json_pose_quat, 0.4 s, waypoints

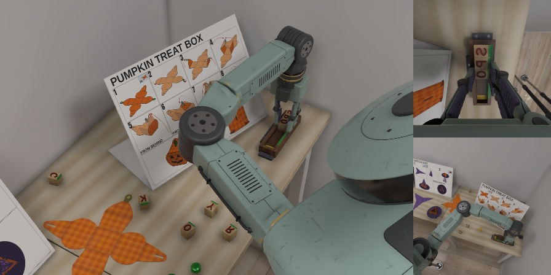R 676 -337 44, -1 0 -100, -92 -38 1, 27. Base. Camera -75 479 1021, 58 -43 -69, -59 -80 0
{"arm": {"position": [0.676, -0.337, 0.044], "rotation": [0.002, 0.832, -0.555, -0.003], "gripper": 0.027}, "base": [0.000, 0.000, 0.000]}

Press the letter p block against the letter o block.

{"arm": {"position": [0.676, -0.338, 0.044], "gripper": 0.042}}
